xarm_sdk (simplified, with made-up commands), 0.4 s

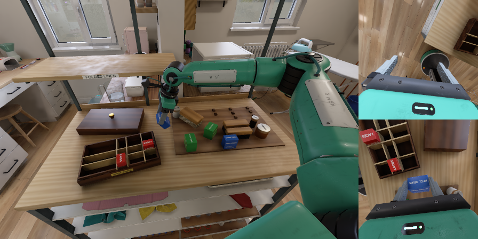R 637 -154 140, 17 28 -95, 98 -19 12, 55. L 513 439 267, 0 0 -100, 0 -100 0, 110. Base. Head -23 39. Camera 134 -32 541, 71 -30 -63, -38 -92 0
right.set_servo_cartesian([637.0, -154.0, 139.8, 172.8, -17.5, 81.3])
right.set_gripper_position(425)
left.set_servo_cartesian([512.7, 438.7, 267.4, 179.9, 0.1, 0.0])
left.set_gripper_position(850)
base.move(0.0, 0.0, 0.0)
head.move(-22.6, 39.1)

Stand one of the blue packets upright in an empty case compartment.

right.set_servo_cartesian([639.3, -59.2, 144.5, 176.8, -34.8, 84.2])
right.set_gripper_position(361)
left.set_servo_cartesian([512.8, 439.1, 267.3, 179.9, 0.1, 0.0])
